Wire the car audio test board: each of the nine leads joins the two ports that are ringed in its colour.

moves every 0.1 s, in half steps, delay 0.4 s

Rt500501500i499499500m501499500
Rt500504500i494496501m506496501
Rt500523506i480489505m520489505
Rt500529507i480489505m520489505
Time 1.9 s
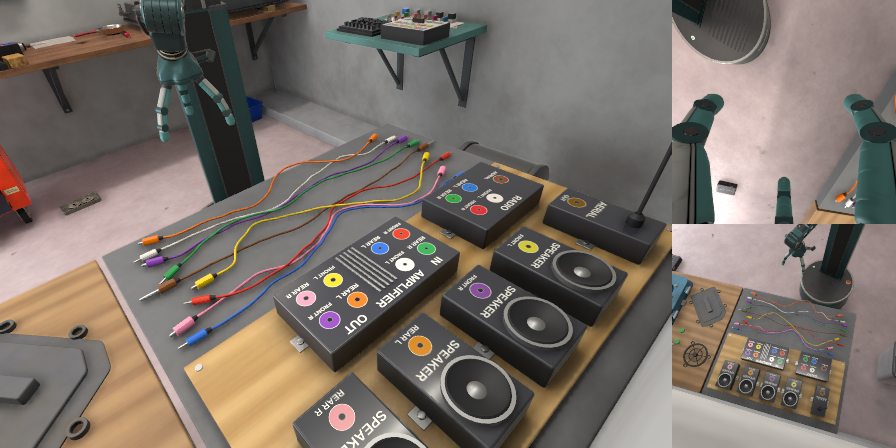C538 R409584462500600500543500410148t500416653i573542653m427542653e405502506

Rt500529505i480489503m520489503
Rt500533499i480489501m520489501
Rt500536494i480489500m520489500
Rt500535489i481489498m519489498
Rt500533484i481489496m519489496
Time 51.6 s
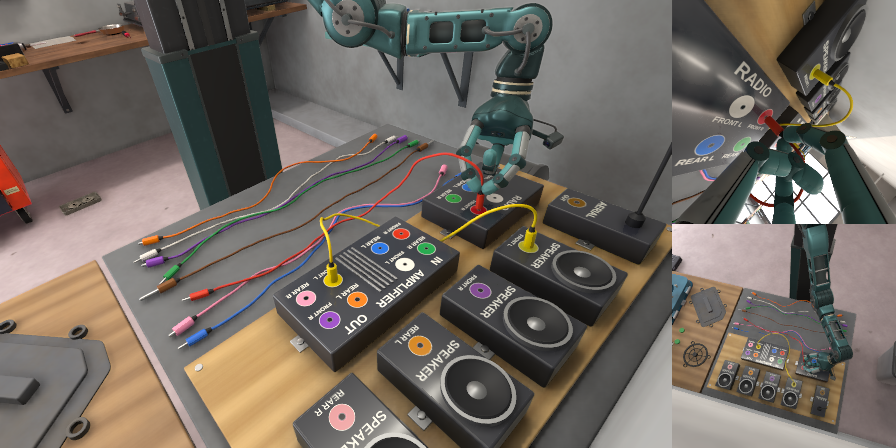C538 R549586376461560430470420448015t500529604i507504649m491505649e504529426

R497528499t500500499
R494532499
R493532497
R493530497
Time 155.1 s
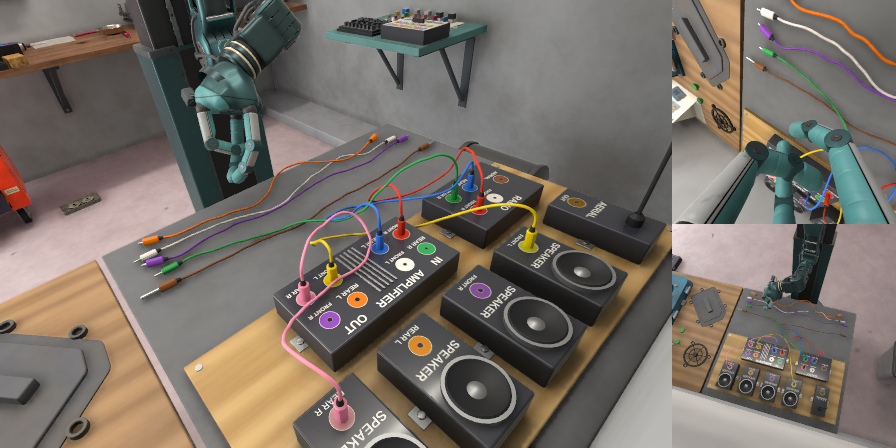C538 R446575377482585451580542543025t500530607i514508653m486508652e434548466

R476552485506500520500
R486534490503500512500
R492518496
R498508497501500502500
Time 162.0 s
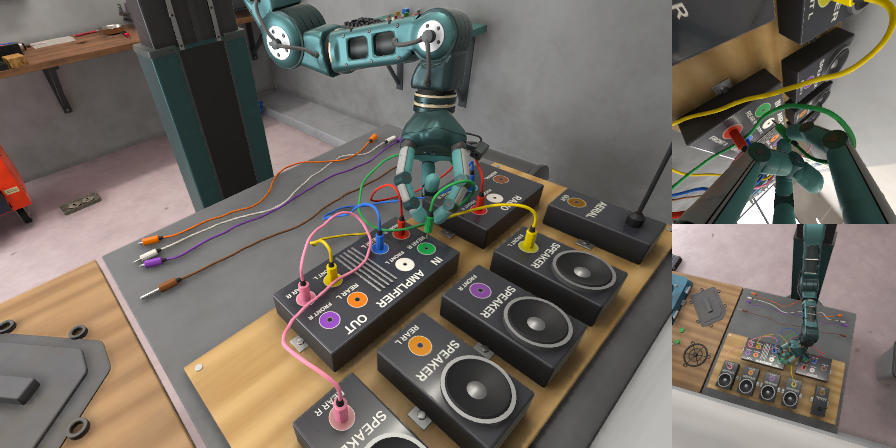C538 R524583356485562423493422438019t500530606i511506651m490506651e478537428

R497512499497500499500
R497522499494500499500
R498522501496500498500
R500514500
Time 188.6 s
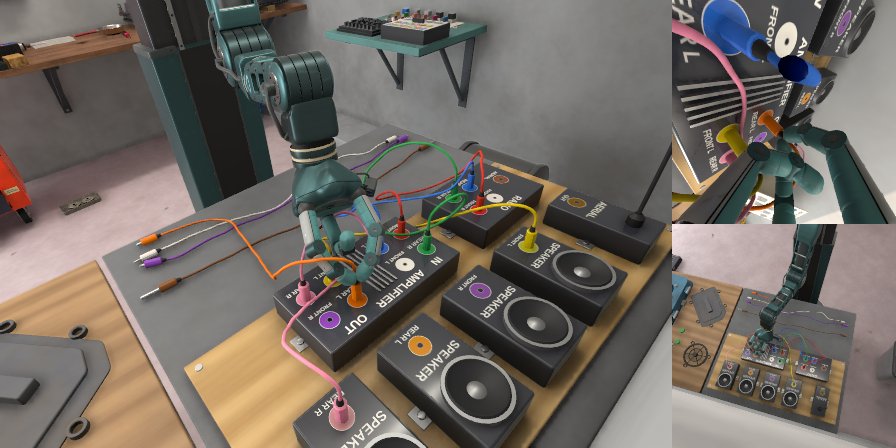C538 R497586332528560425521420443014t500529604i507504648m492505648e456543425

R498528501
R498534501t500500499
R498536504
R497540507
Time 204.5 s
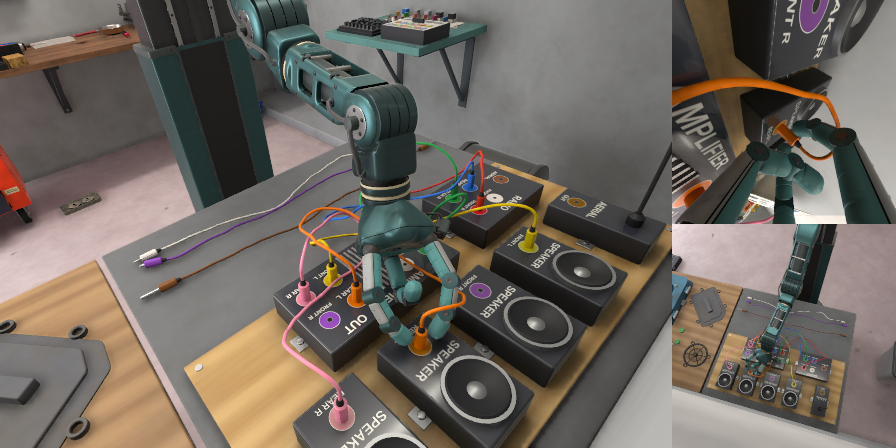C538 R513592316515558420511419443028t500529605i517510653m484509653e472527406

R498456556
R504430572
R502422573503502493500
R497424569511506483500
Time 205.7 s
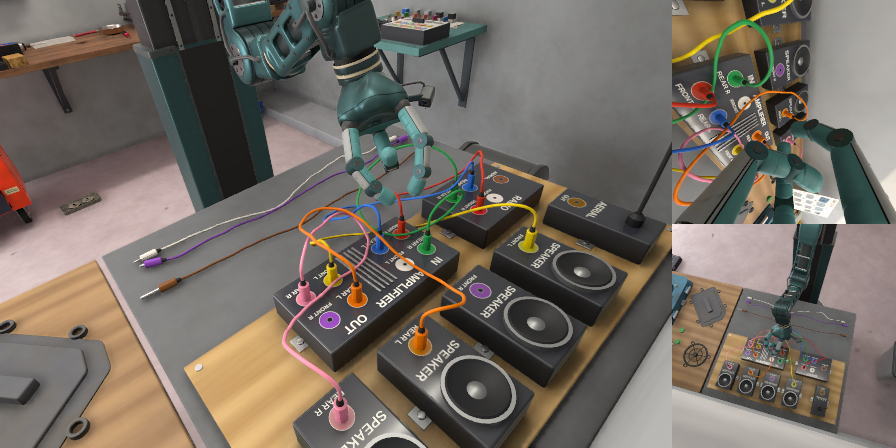C538 R512566355528570434481437425027t500529606i516509652m484509653e459543429

R491502614547516474500
R491504614550516477500
R490508612550514481500
R489512608552512485500
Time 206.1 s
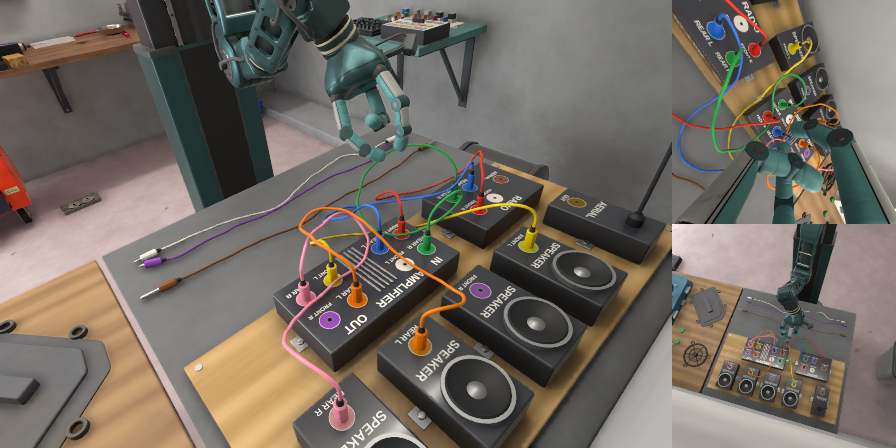C538 R512564380539579453460468414027t500529606i516509652m484509653e451547440

R489518603553512489500
R491526599552510492500
R495534594554508495500
R497542590555508497500
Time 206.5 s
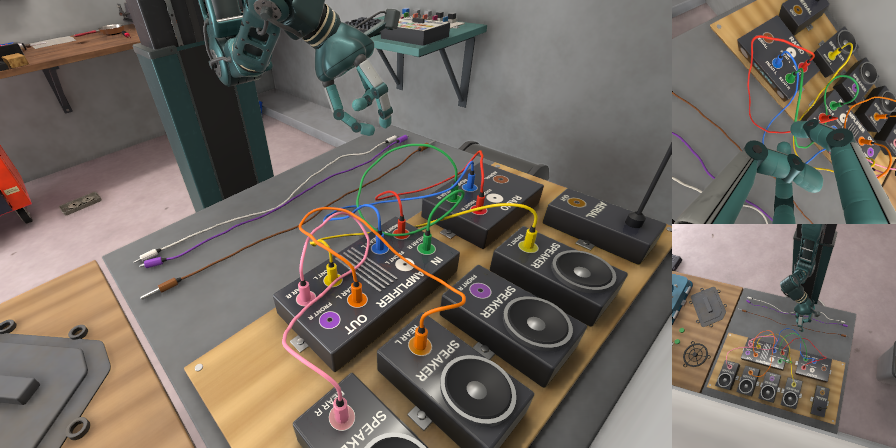C538 R509566405547586478449506414027t500529606i516509652m484509653e443549452

R501554585554506498500
R502566580552504499500
R507570565546502501500
R512568544537500502500
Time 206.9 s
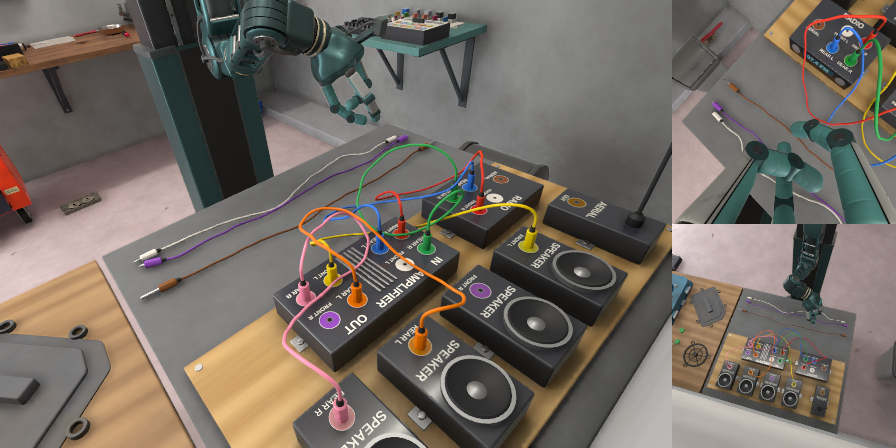C538 R508573427549587509444540428027t500529606i516509652m484509653e437549463

R513554527524500501500
R509538513514500500500
R504522507
R502510503
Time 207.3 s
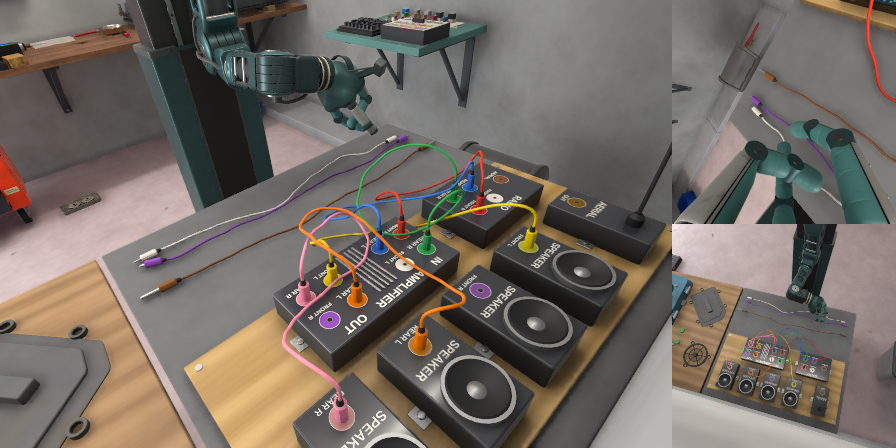C538 R509587442549579537442561446027t500529606i516509652m484509653e434548466

R501504502500500500500
hold
hold
R505486511500496500500
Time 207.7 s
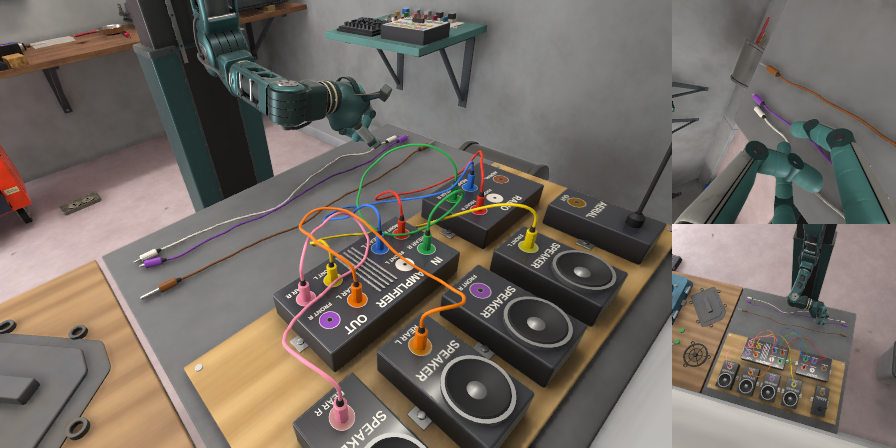C538 R511592444549576542442564450027t500529606i516509652m484509653e435548464

R511472524500492500500
R515458541500486500500
R519450550500484500500
R517454544500486500500
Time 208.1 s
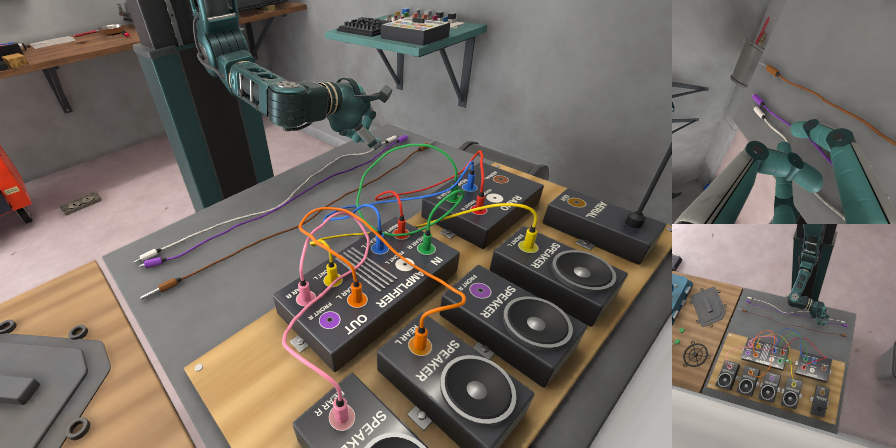C538 R511592445549576543442565450027t500529606i516509652m484509653e435548464

R512466533500488500500
R507482517
hold
hold
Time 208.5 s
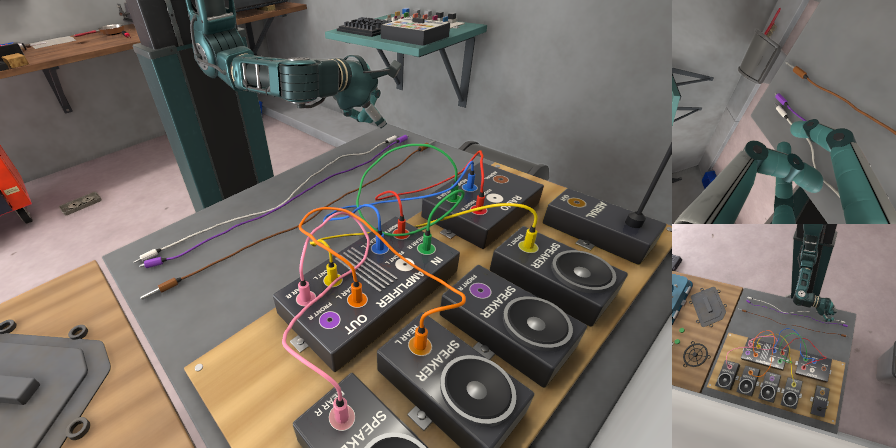C538 R515582454544577547448564444027t500529606i516509652m484509653e433548463

R499500498
R499498498
R500488500e502490499
R500474500e502474499
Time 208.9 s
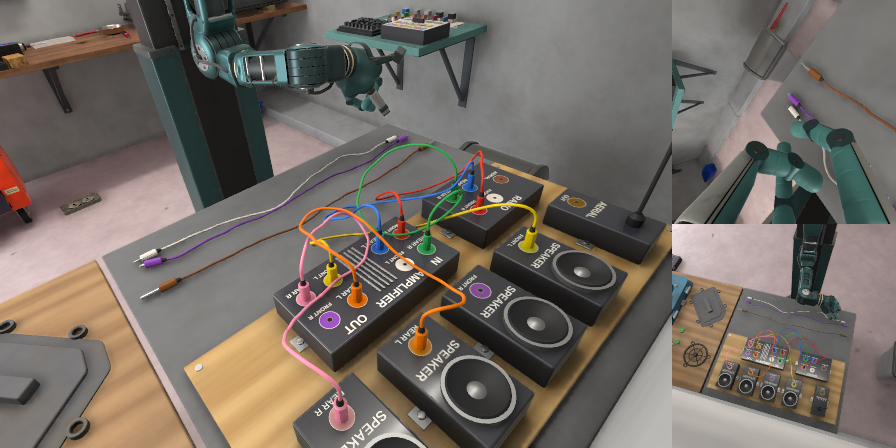C538 R515580456542577548449564442027t500529606i516509652m484509653e433548462

R500462500e502462499
R500458500e500458500
R500464500e500462500
R500480500e500476500
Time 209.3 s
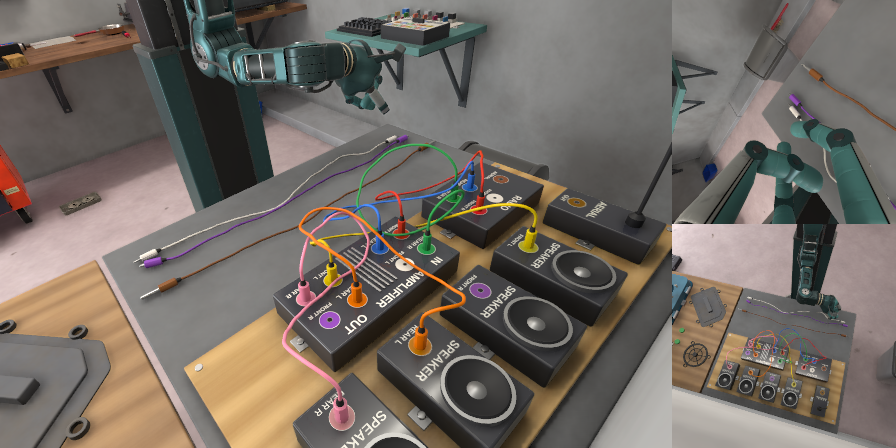C538 R515577456542577548449564443027t500529606i516509652m484509653e433546462

hold
hold
hold
hold
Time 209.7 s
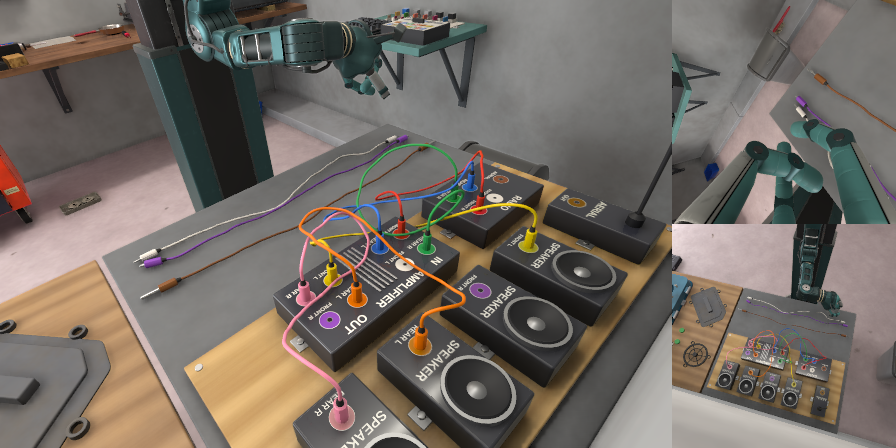C538 R515570456542577548449564442027t500529606i516509652m484509653e433538462

R499524503
R502548506
R502558506
R502556506
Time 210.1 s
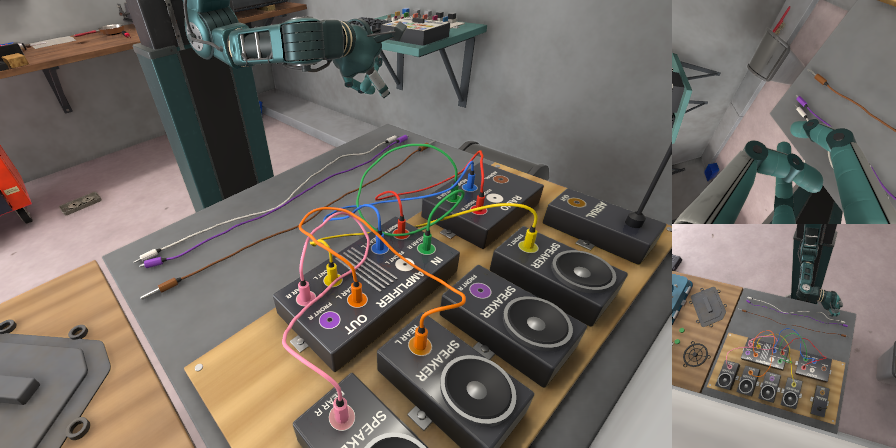C538 R515570456542577548449564442027t500529606i516509652m484509653e433538462

R502556506
R502554506
R502548503
R501538502500500500500
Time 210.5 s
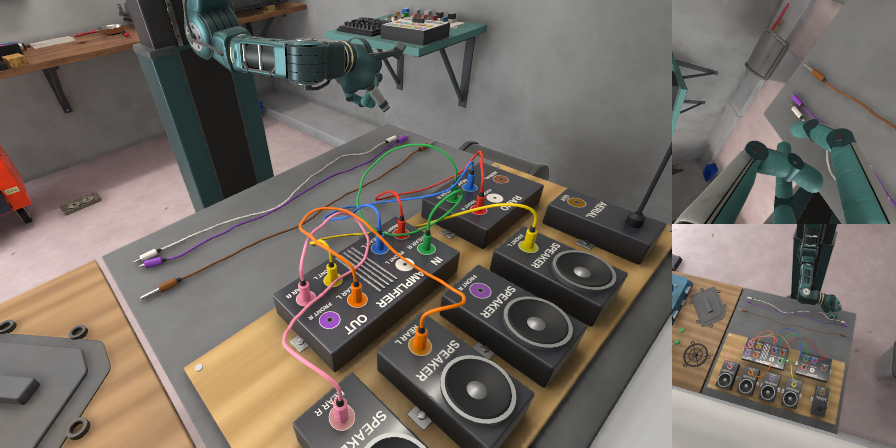C538 R515580457542577548449564443027t500529606i516509652m484509653e433538462

R501524502
R501512502
hold
hold
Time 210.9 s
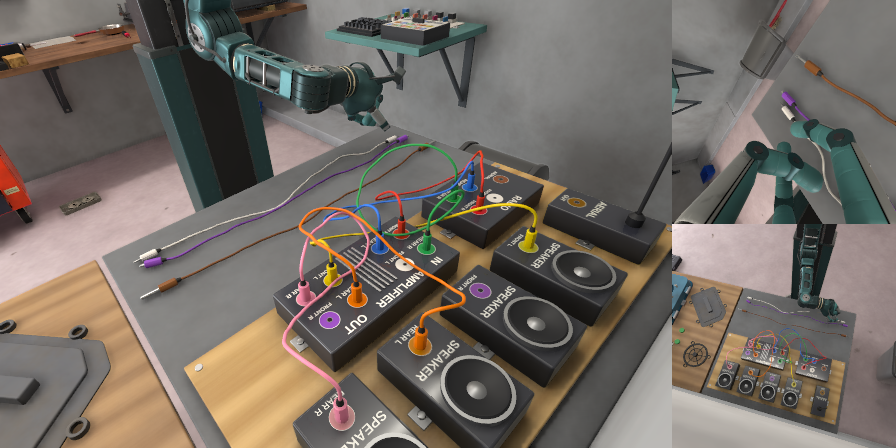C538 R516591458542576548449564443027t500529606i516509652m484509653e434539461

hold
hold
R505510511500508500500
R511520521500514500500
R513524527500518500500
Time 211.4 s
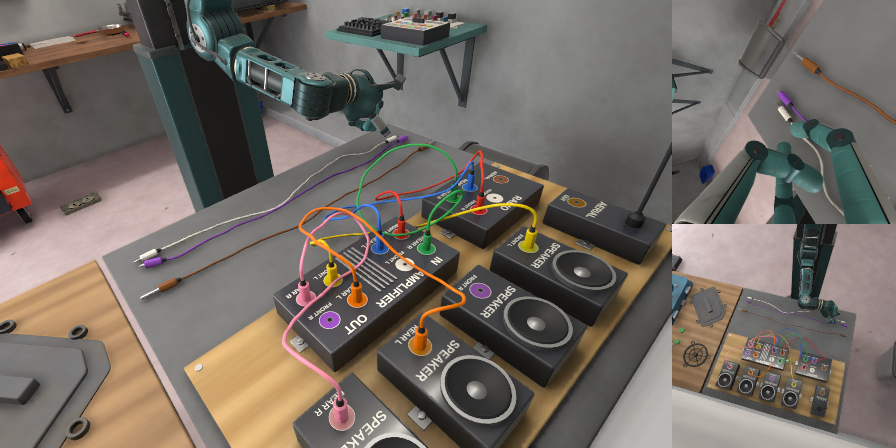C538 R516593459542577548449564443027t500529606i516509652m484509653e434539460

R515522526500518500500
R515526523500516500500
R519532518500514500500
R518530512
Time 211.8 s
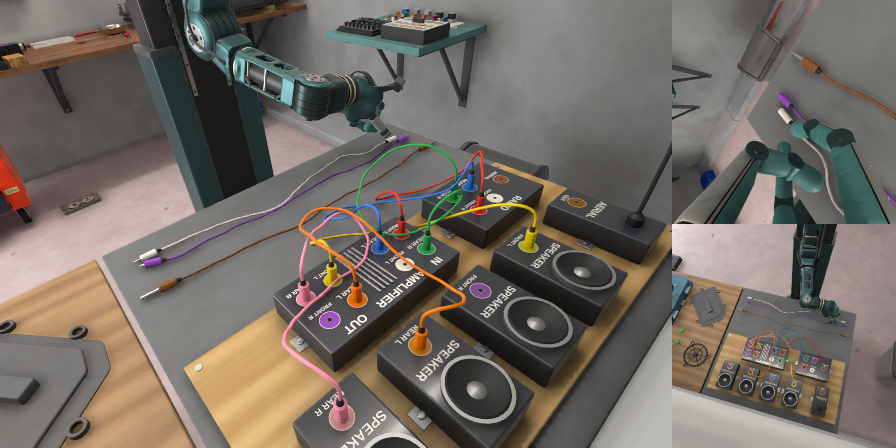C538 R518596461545577546446564446027t500529606i516509652m484509653e431538461

R512524507
R505518504
R502512503
R499510503
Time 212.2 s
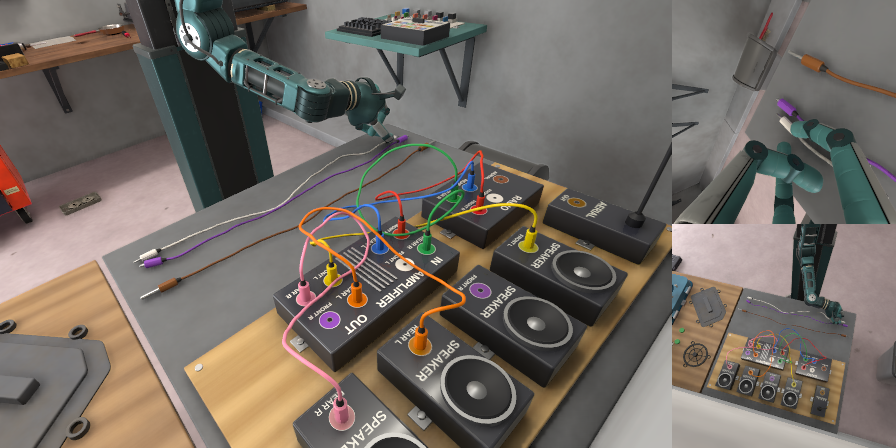C538 R521602466550577540440564452027t500529606i516509652m484509653e430538460

Ri502501502
Rm497501502
Ri503502502m496502502
Ri502501502m498501502
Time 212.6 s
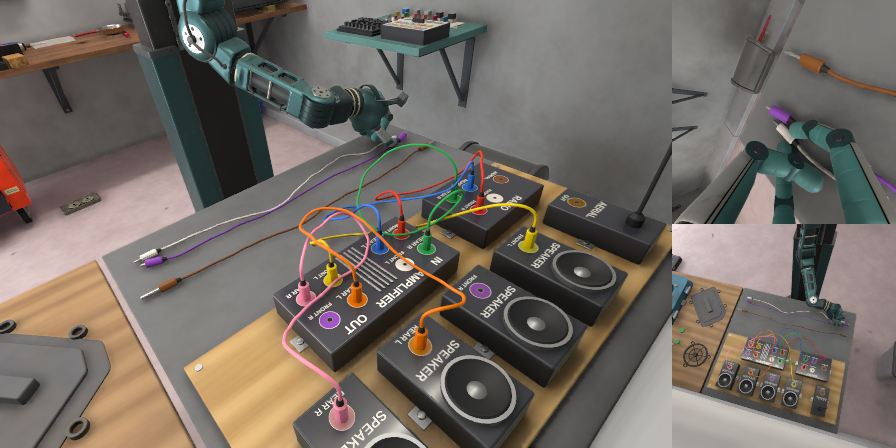C538 R523604466551576540440565453025t500529606i514508651m486508652e431538459

Ri484490490m517490490
hold
Rm514492491
Ri488493492m512494492
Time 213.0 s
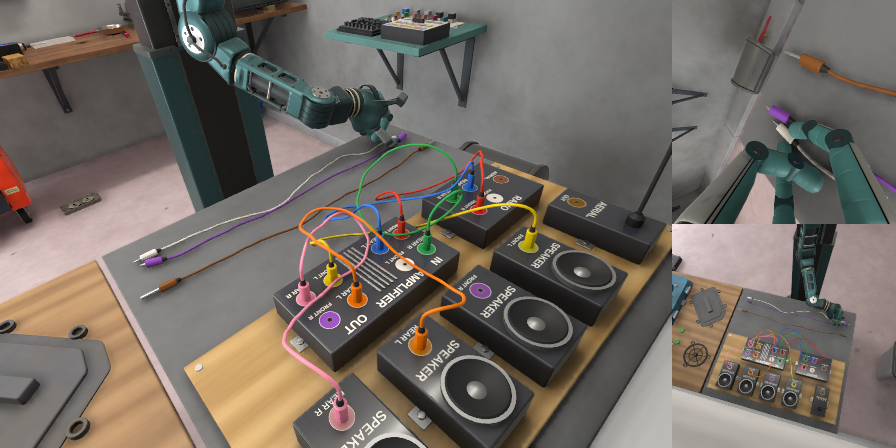C538 R523604466551576540440565453024t500529606i514508652m486508652e431538459

Ri488494493
Rt500500499m512494493
Rt500500498m512494493
Rm512494493
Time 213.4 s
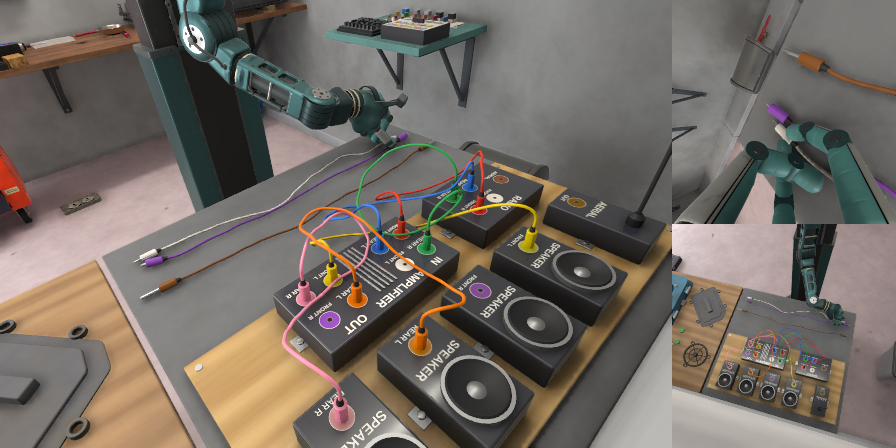C538 R523605466550577540440564453019t500529606i510506650m489506650e431539459

Rm512494493
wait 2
R502486499496498501500
R502468496489494502500
R510442486479490502500
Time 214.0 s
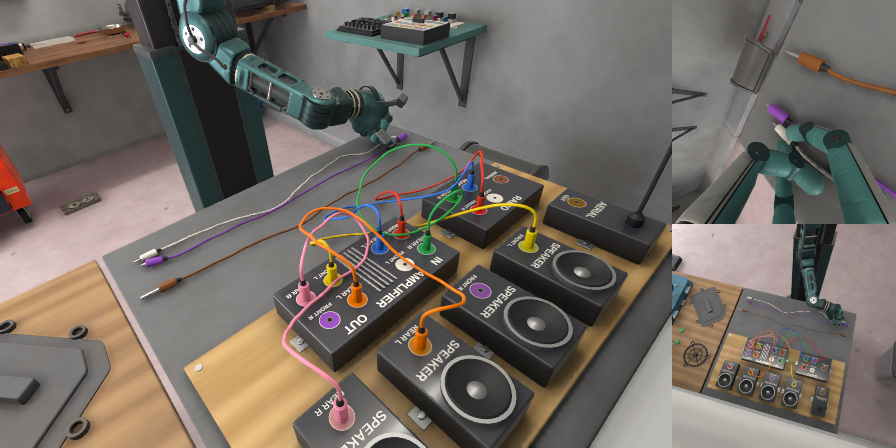C538 R523605466550577540440564453019t500529604i510506650m489506650e431539459

R518422474468486502500
R527410458459484503500
R536410445453482505500
R541414439448482505500
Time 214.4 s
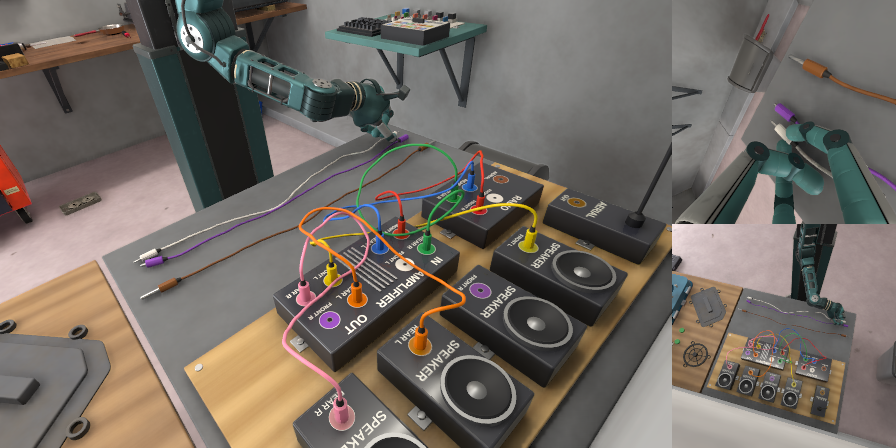C538 R523601466549579537441561447019t500529604i510506650m489506650e430538459

R544420435448482508500
R544430433449482510500
R547436429450482511500
R546444424451484516500
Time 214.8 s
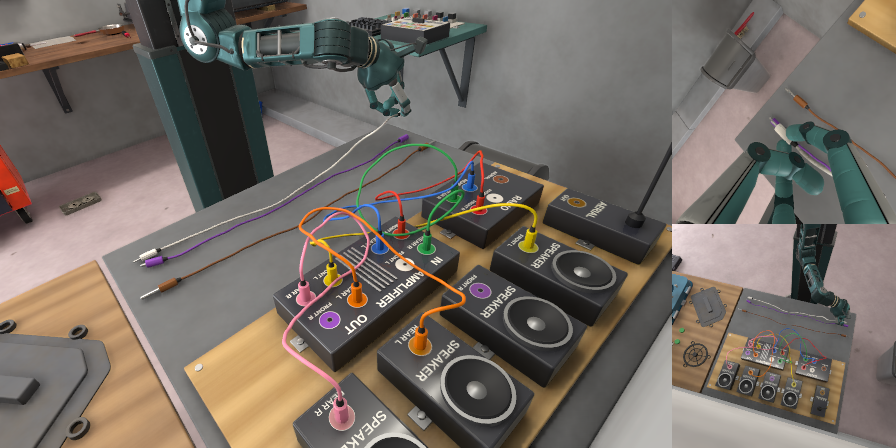C538 R530580454543589512449535422019t500529604i510506650m489506650e435539457

R546452417450484519500
R546464413452484522500
R543470409453486526500
R539474407454488528500
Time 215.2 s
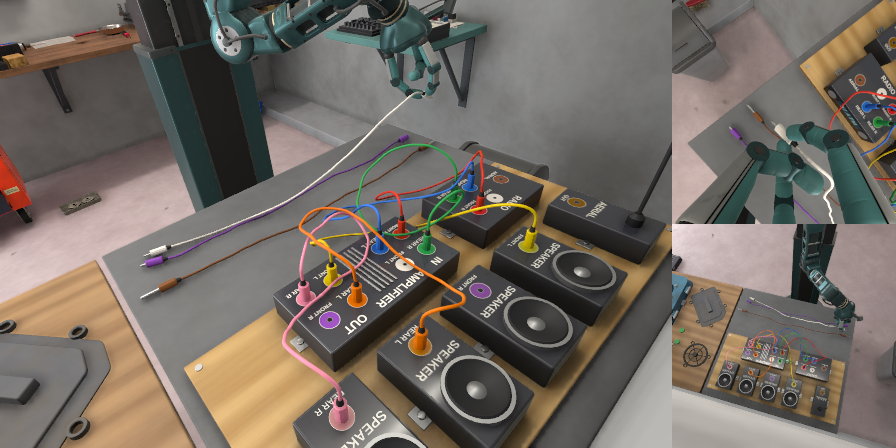C538 R540566438536592483458499409019t500529604i510506650m489506650e454538450

R537478404455488530500
R535480400457488533500
R531480398460490534500
R526482404461494532500
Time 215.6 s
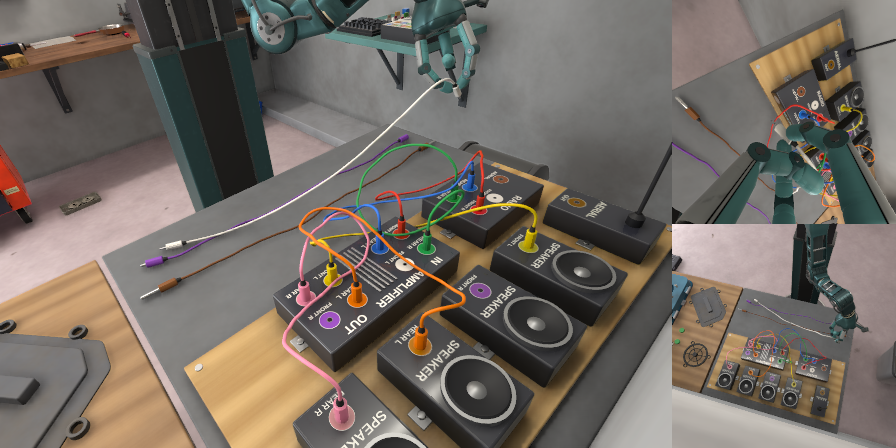C538 R549559418523586455472461412019t500529604i510506650m489506650e474532445

R521484415465496527500
R514486434474496522500
R507490452480496518500
R503494476489498509500
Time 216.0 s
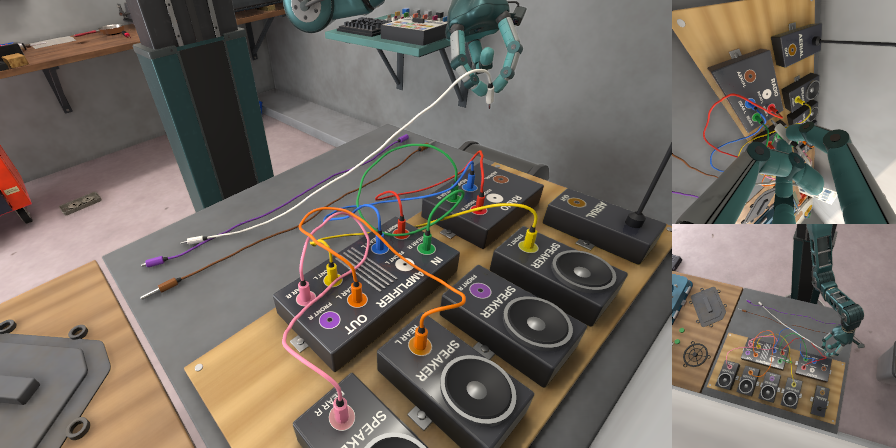C538 R555554396507573432491432427019t500529604i510506650m489506650e490523440

hold
R500500500
hold
hold
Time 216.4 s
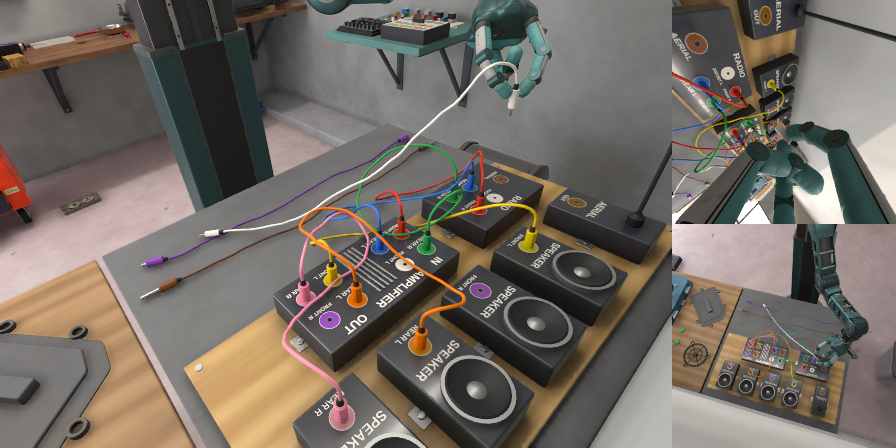C538 R557552385500562422502422438019t500529604i510506650m489506650e496518438

hold
R500502500
R500510500e500510500
R500526500e500526500
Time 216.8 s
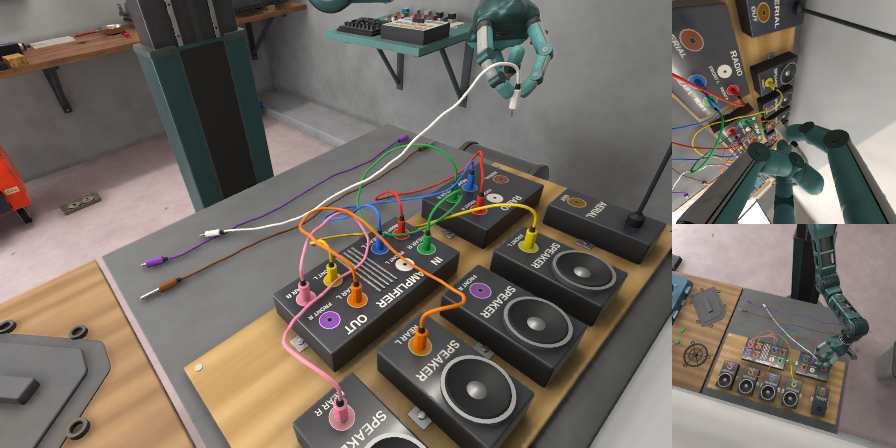C538 R557552385500562422502422438019t500529604i510506650m489506650e496518438

R500542500e500540500
R500552500e498546501
R500552500e498546501
R500546500e498544501
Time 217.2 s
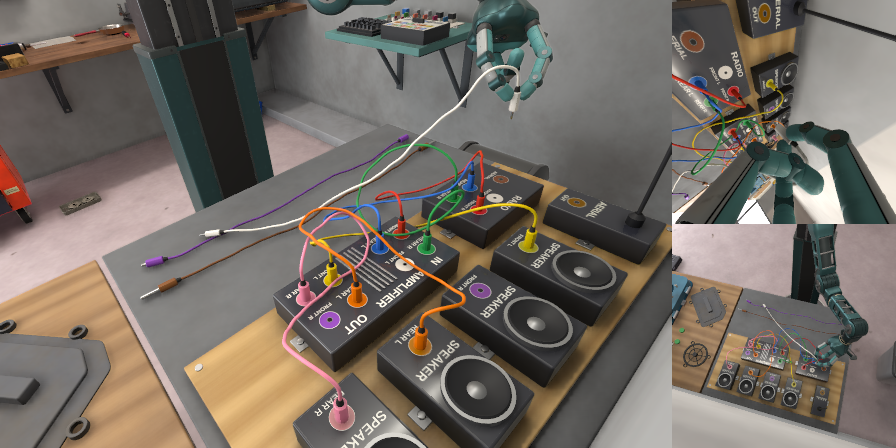C538 R557555385500562422502422438019t500529604i510506650m489506650e496521438

R500542500e500542500
R500540500e500542500
R500530500e502540499
R500514500e503528501
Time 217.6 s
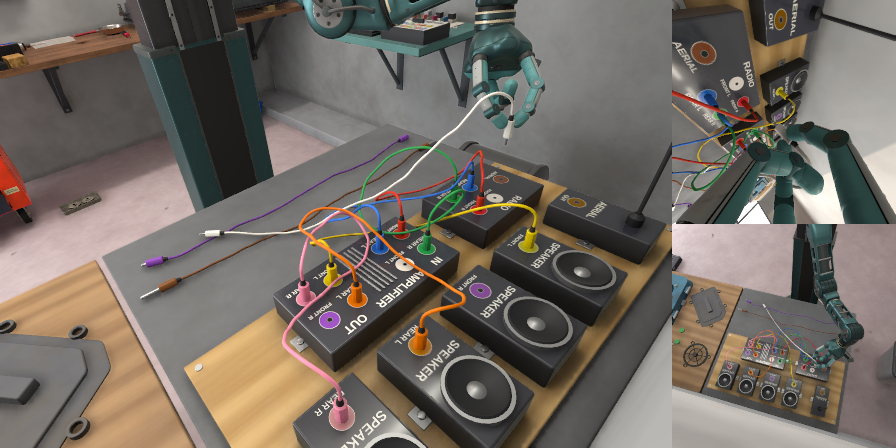C538 R557565385500562422502422438019t500529604i510506650m489506650e496530438

hold
hold
hold
hold
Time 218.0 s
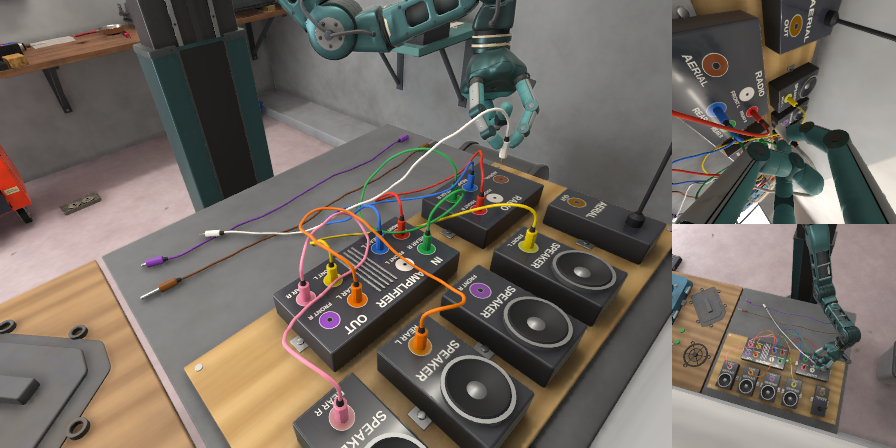C538 R557572385500562422502422438019t500529604i510506650m489506650e496538438

R499522498
R499540498
R499548498
R500546500
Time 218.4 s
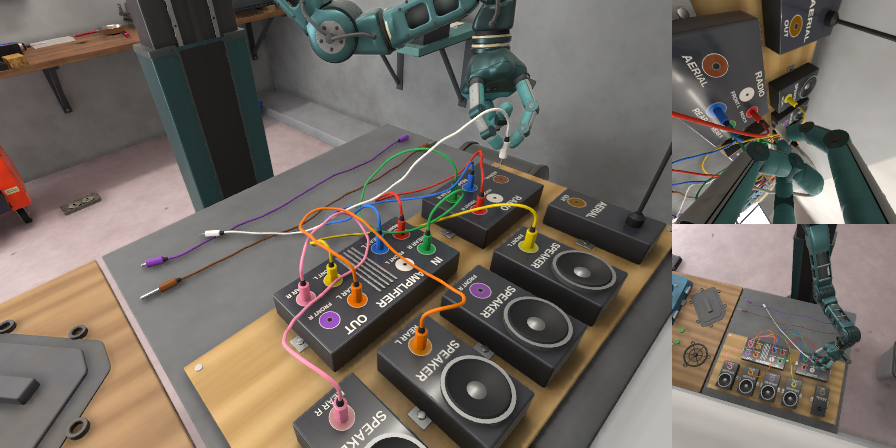C538 R557572385500562422502422438019t500529604i510506650m489506650e496538438

R498536501
R498524501
R500514500499500498500
R500508500
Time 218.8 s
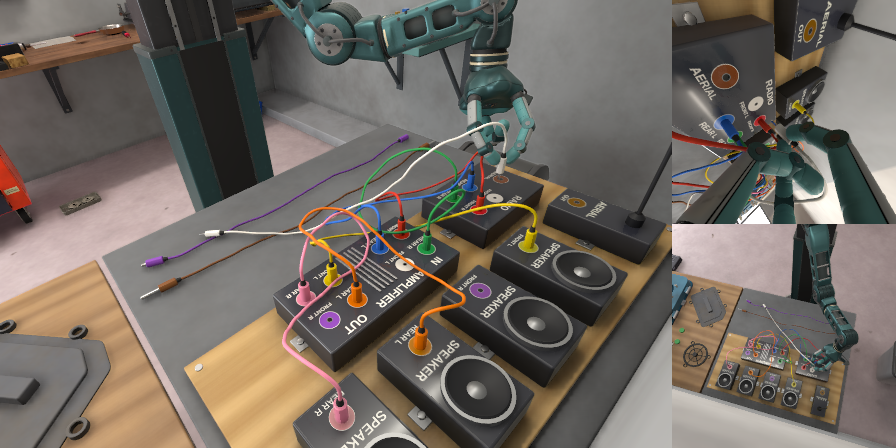C538 R557581385500562422502422438019t500529604i510506650m489506650e495539438

hold
hold
hold
R502508499498500501500
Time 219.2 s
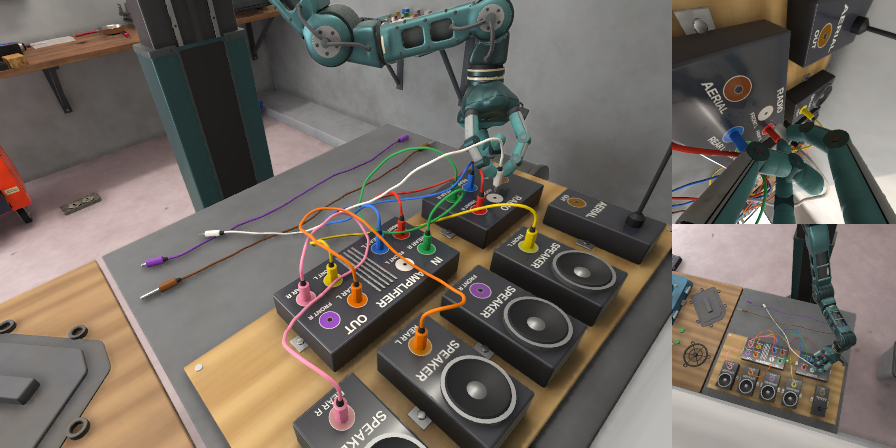C538 R557584385500562421501421438019t500529604i510506650m489506650e494540438

R503516501
R503516501497500499500
R500514500
R498512501500500500500
R500510500
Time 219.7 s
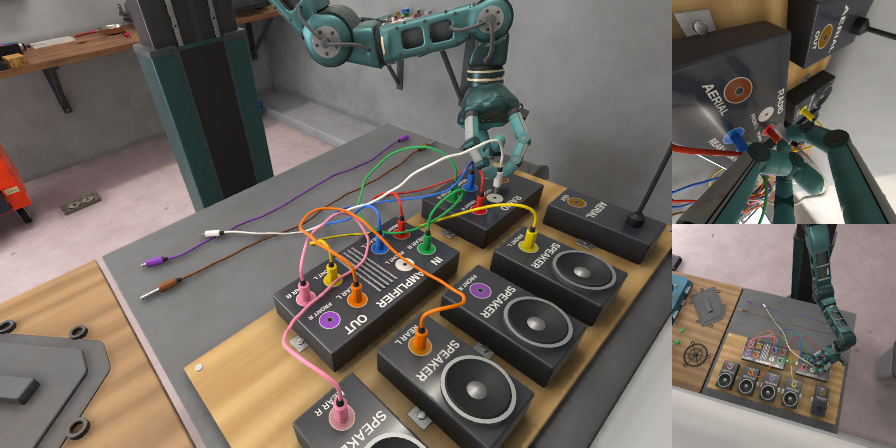C538 R557585385500561421501421439019t500529604i510506650m489506650e494540438

hold
hold
hold
hold
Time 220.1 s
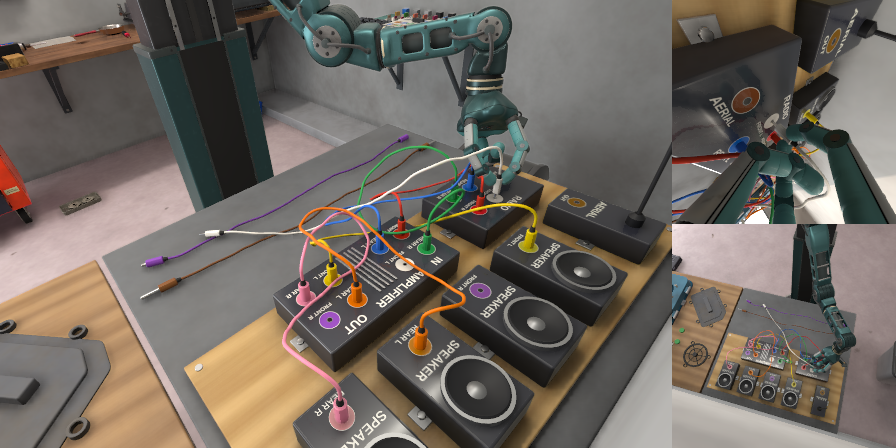C538 R557588385500560420501420440019t500529604i510506650m489506650e494540439

hold
hold
R499508498
R499512498
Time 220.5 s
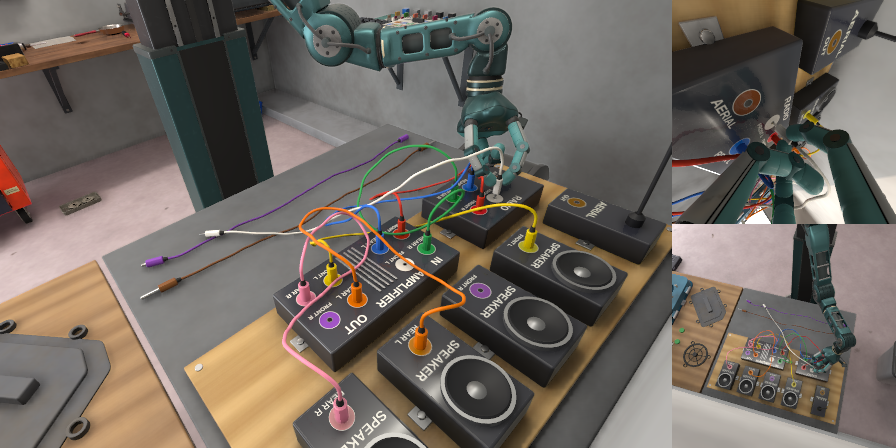C538 R557588385500560420501420440019t500529604i510506650m489506650e494540439

R497516499
R497520499
R499520498
R497520499
R497520499
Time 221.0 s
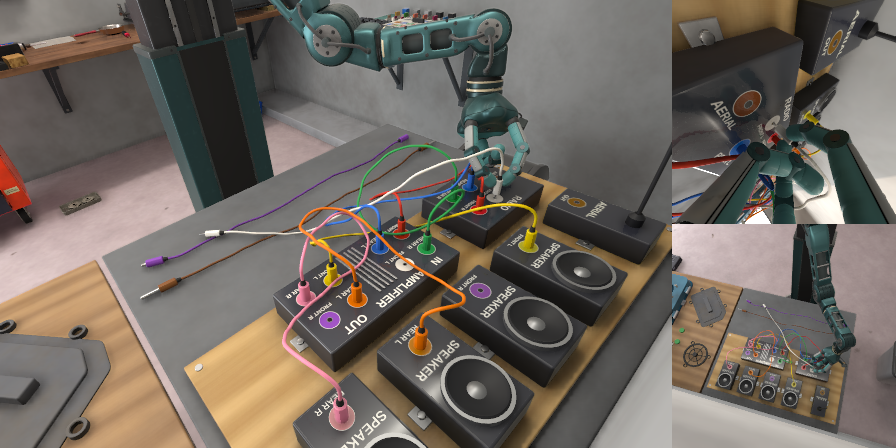C538 R557589385500560420501420440019t500529604i510506650m489506650e494540439

hold
hold
hold
Ri496498497m505497497
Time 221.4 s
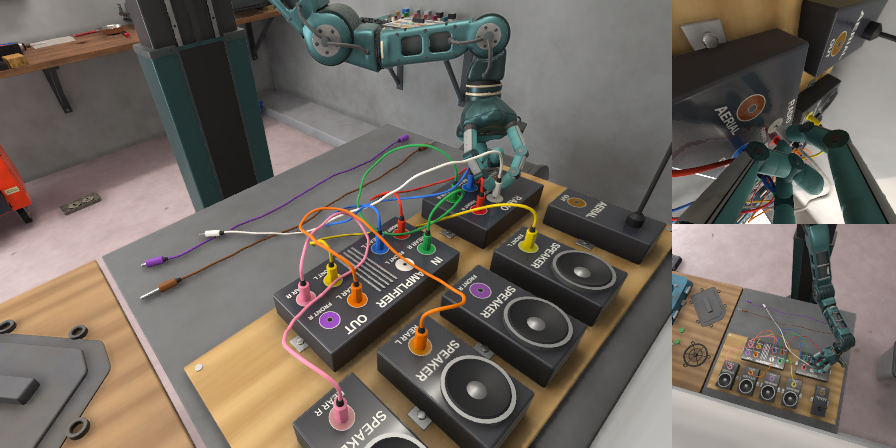C538 R557590385501560420501420440019t500529604i510506649m489506650e494540439

Ri508505499m492505499
hold
Rt500500501i508505498m492505498
Rt500500502i504502502m498501502
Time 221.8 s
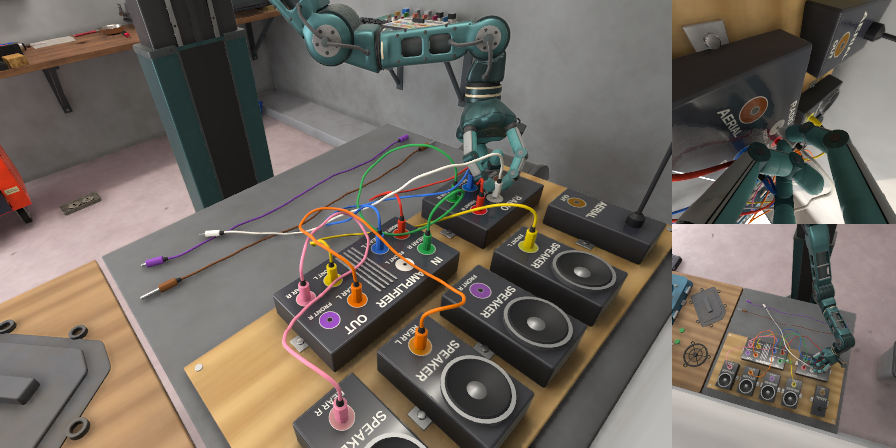C538 R557591385501560420501420440018t500529604i509505649m489506649e494540439

Ri499499503m503498503
Ri495497502m506496502
Ri496497502m504498502
Ri498499502
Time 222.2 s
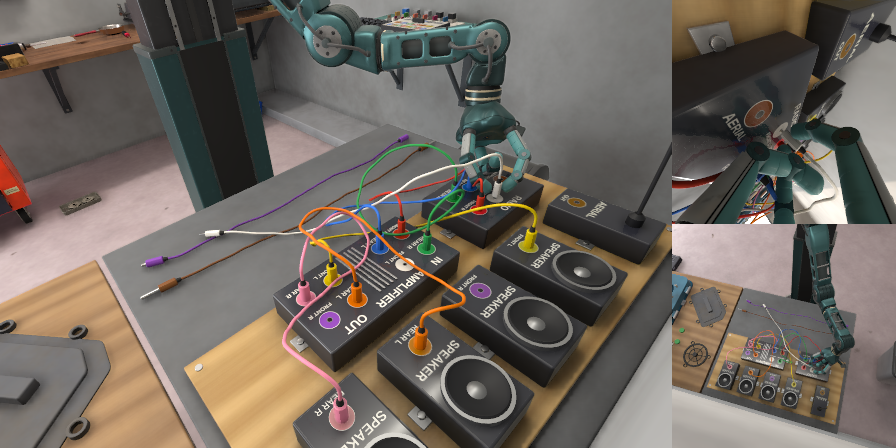C538 R557592385500561421502421439030t500529605i517510647m482511647e494540439

hold
hold
R501476497m502499500
R500456493499500498500
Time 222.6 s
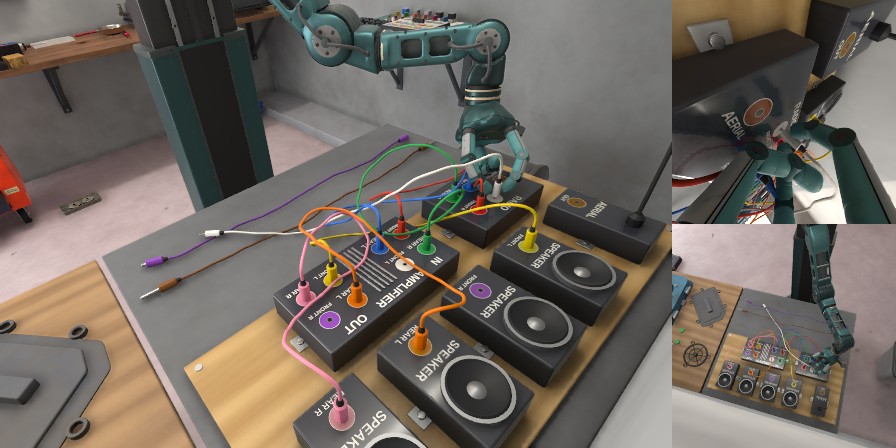C538 R557592385500561421501421439026t500529606i514508650m485509651e494540438

R500464493
hold
hold
hold
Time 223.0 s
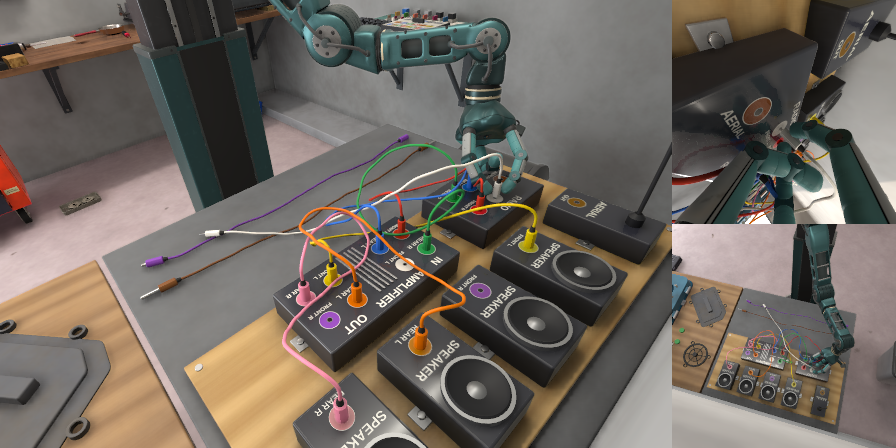C538 R557589384500561421501421439025t500529606i514508652m486508652e494540438

Ri491495499m510494498
Ri484491490m516491490
Ri483490489m516491489
R500500500i484491489m516491489
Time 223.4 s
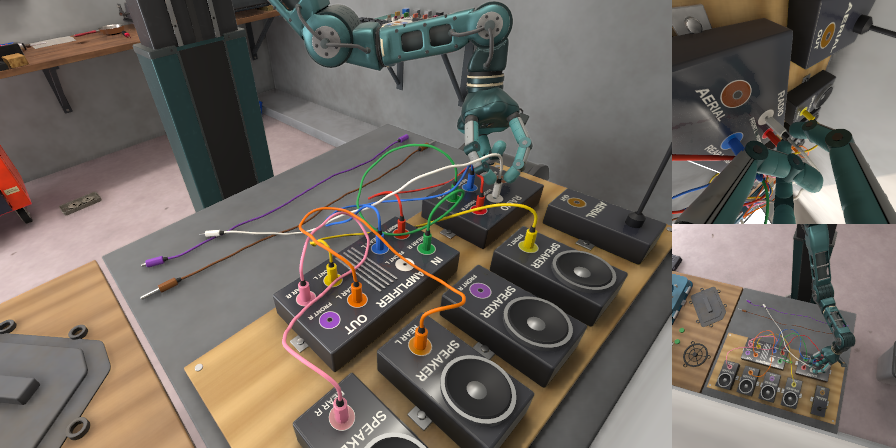C538 R557586383501560420501420440025t500529606i514508652m486508652e494540438

Ri484491488m516491488
hold
Rt500500498i484491489
hold
